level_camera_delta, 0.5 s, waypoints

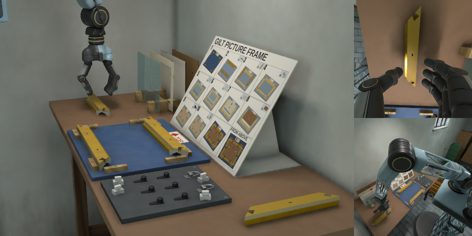R -300 466 1776, 1 100 1, 92 -1 38, 50, tips 0 -38 176, 30 36 179, 0 35 178, -30 35 178. Base. Camera 538, 0 31 95, 100 0 0

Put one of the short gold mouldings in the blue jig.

R478516529500499501501t500500500i500501500m500500500
